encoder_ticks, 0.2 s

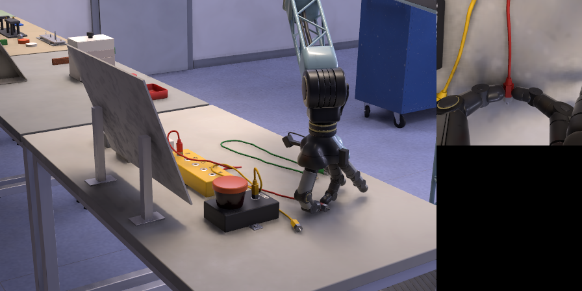R joints -16 94 61 71 98 -64 48, 589 565 7, -4 -3 -100, -79 -61 5, 10, tips 0 -20 159, 30 124 157, 0 14 160, -30 125 157. Torso joints 715. Camera 1031 1958 647, -14 -94 -33, -99 15 0
1871,3119,2747,2855,3160,1324,2591,10,0,-20,159,30,124,157,0,14,160,-30,125,157,715

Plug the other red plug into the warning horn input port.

1871,3119,2747,2855,3161,1323,2591,0,0,-18,157,30,124,158,0,10,157,-30,123,159,715
